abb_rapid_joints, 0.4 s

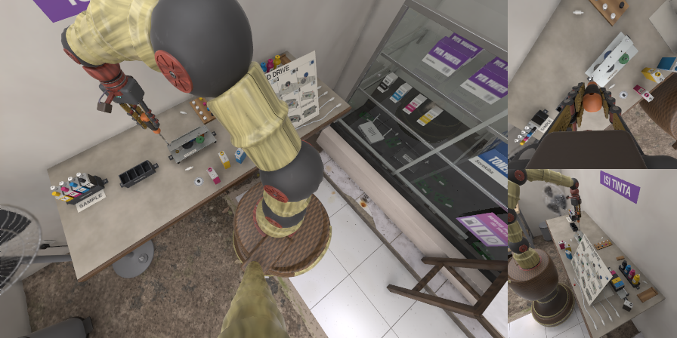R joints -10 6 23 86 -1 64 68, 580 87 1094, 0 0 -100, -84 -54 0, 31. Torso joints 183. Base. Camera 8 131 1653, 27 -28 -92, -73 -69 -1
MoveAbsJ [-10.3,6.3,23.3,86.1,-0.7,64.5,68.2], vmax, fine, tool0;
g_MoveTo 30.7;
Set_torso [182.9];
Set_base [0.0,0.0,0.0];

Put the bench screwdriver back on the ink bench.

MoveAbsJ [-5.8,4.2,22.2,86.3,-0.7,65.4,78.0], vmax, fine, tool0;
g_MoveTo 22.1;
Set_base [-0.1,0.1,0.0];
